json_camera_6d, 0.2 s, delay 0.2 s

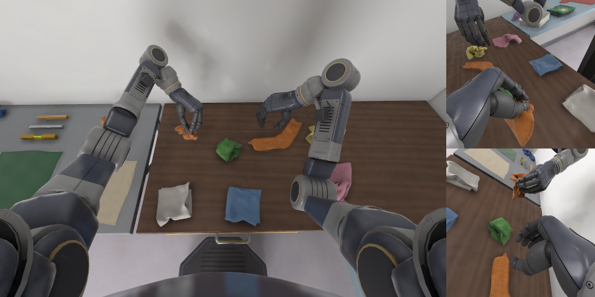R 158 -79 615, -6 53 85, -96 -25 9, 30, tips 15 24 124, 22 70 126, 4 69 125, -12 70 121, -27 72 110. L -115 -65 631, -7 86 51, -98 -14 11, 0, tips 15 -38 125, 21 -51 126, 8 -52 126, -13 -47 122, -28 -49 109. Base. Head 0 57. Camera 1470, 0 -54 -84
{"right": {"position": [0.158, -0.079, 0.615], "rotation": [-0.257, 0.814, -0.521, -0.965, -0.247, 0.090], "gripper": 0.030, "thumb": [0.015, 0.024, 0.124], "index": [0.022, 0.070, 0.126], "middle": [0.004, 0.069, 0.125], "ring": [-0.012, 0.070, 0.121], "little": [-0.027, 0.072, 0.110]}, "left": {"position": [-0.115, -0.065, 0.631], "rotation": [-0.168, 0.494, -0.853, -0.983, -0.143, 0.111], "gripper": 0.000, "thumb": [0.015, -0.038, 0.125], "index": [0.021, -0.051, 0.126], "middle": [0.008, -0.052, 0.126], "ring": [-0.013, -0.047, 0.122], "little": [-0.028, -0.049, 0.109]}, "base": [0.000, 0.000, 0.000], "head": [-0.001, 1.001]}

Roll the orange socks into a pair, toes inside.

{"right": {"position": [0.158, -0.079, 0.615], "rotation": [-0.257, 0.814, -0.521, -0.965, -0.247, 0.090], "gripper": 0.030, "thumb": [0.015, 0.024, 0.124], "index": [0.021, 0.070, 0.126], "middle": [0.004, 0.069, 0.125], "ring": [-0.013, 0.070, 0.121], "little": [-0.027, 0.072, 0.110]}, "left": {"position": [-0.119, -0.081, 0.608], "rotation": [-0.151, 0.474, -0.867, -0.986, -0.132, 0.099], "gripper": 0.000, "thumb": [0.020, -0.081, 0.101], "index": [0.019, -0.027, 0.113], "middle": [0.005, -0.039, 0.119], "ring": [-0.012, -0.047, 0.121], "little": [-0.028, -0.049, 0.109]}, "base": [0.000, 0.000, 0.000], "head": [-0.001, 1.001]}
